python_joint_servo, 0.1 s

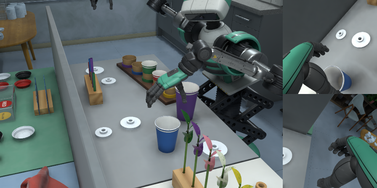R joints 145 61 -84 81 -102 100 -144, 580 -396 1112, 0 0 -100, 94 -35 0, 76, tips 15 1 125, 21 92 126, 4 92 125, -12 92 122, -27 93 108. L joints 130 87 -87 100 97 -77 -2, 538 420 954, -1 -1 -100, -96 28 0, 96, tips 15 15 121, 21 -109 122, 4 -109 124, -13 -110 120, -28 -107 100. Torso joints 102. Base. Camera 922 1284 1495, -28 -83 -48, -95 32 0
right.servo_j([2.530, 1.059, -1.474, 1.421, -1.784, 1.750, -2.521])
right.gripper.move(0.076)
right.move_thumb(0.015, 0.001, 0.125)
right.move_index(0.021, 0.092, 0.126)
right.move_middle(0.004, 0.092, 0.125)
right.move_ring(-0.012, 0.092, 0.122)
right.move_little(-0.027, 0.093, 0.108)
left.servo_j([2.273, 1.516, -1.514, 1.746, 1.697, -1.340, -0.027])
left.gripper.move(0.096)
left.move_thumb(0.015, 0.015, 0.121)
left.move_index(0.021, -0.109, 0.122)
left.move_middle(0.004, -0.109, 0.124)
left.move_ring(-0.013, -0.110, 0.120)
left.move_little(-0.028, -0.107, 0.100)
torso.move(0.102)
base.move(0.000, 0.000, 0.000)

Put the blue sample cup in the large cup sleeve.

right.move_index(0.021, 0.093, 0.126)
right.move_little(-0.027, 0.094, 0.108)
left.servo_j([2.235, 1.523, -1.518, 1.664, 1.694, -1.307, -0.113])
left.move_ring(-0.012, -0.109, 0.120)
left.move_little(-0.028, -0.107, 0.101)
